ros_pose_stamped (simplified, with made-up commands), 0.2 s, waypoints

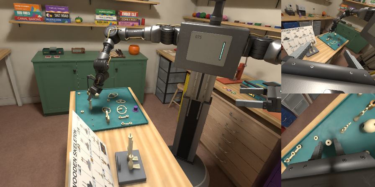R 339 -695 106, 12 -45 -88, -97 -26 0, 35. L 526 183 468, -13 -95 -28, -99 13 0, 110. Base. Camera 1179 77 726, -81 -36 -45, -44 89 8
right_pose: {position: {x: 0.3389, y: -0.6950, z: 0.1057}, orientation: {x: 0.770, y: -0.591, z: 0.192, w: 0.147}}
right_gripper: {position: 0.0354}
left_pose: {position: {x: 0.5255, y: 0.1830, z: 0.4676}, orientation: {x: 0.527, y: -0.600, z: 0.396, w: 0.454}}
left_gripper: {position: 0.1100}
base: {forward: 0.0000, left: 0.0000, turn_left: 0.000}

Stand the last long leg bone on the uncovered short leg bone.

right_pose: {position: {x: 0.3391, y: -0.6950, z: 0.0865}, orientation: {x: 0.769, y: -0.591, z: 0.193, w: 0.149}}
left_pose: {position: {x: 0.5262, y: 0.1830, z: 0.4672}, orientation: {x: 0.527, y: -0.600, z: 0.396, w: 0.454}}
base: {forward: 0.0000, left: -0.0001, turn_left: 0.000}
